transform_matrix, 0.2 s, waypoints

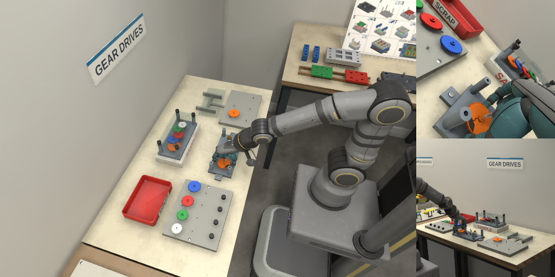R 440 48 28, 0 0 -100, 100 1 0, 29, tips 13 10 104, 13 68 105, 5 37 62. Base. Camera 317 586 791, 21 -62 -75, -95 -31 -1
matrix: -0.011 1.000 0.003 0.440 1.000 0.011 -0.003 0.048 -0.003 0.003 -1.000 0.028; gripper: 0.029; thumb: 0.013 0.010 0.104; index: 0.013 0.068 0.105; middle: 0.005 0.037 0.062
base: 0.000 0.000 0.000

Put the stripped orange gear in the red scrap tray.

matrix: -0.011 1.000 0.004 0.440 1.000 0.011 -0.003 0.048 -0.003 0.004 -1.000 0.028; gripper: 0.014; thumb: 0.013 0.016 0.104; index: 0.013 0.062 0.106
